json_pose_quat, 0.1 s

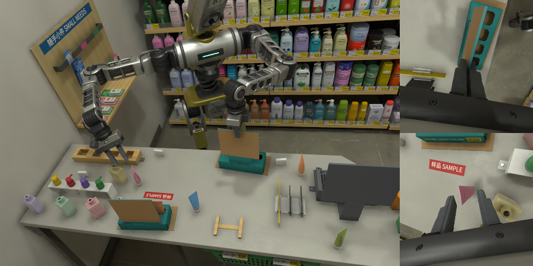R 407 -483 167, 36 21 -91, 0 -97 -23, 34. L 488 -8 221, 0 0 -100, -86 52 0, 2. Base. Camera 1286 -220 1027, -73 6 -68, 22 96 -15
{"right": {"position": [0.407, -0.483, 0.167], "rotation": [0.111, -0.977, 0.021, -0.180], "gripper": 0.034}, "left": {"position": [0.488, -0.008, 0.221], "rotation": [0.003, 0.492, -0.870, 0.000], "gripper": 0.002}, "base": [0.000, 0.000, 0.000]}

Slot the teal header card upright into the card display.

{"right": {"rotation": [0.112, -0.977, 0.021, -0.180]}, "left": {"position": [0.488, -0.008, 0.213], "rotation": [0.003, 0.493, -0.870, 0.001], "gripper": 0.004}}
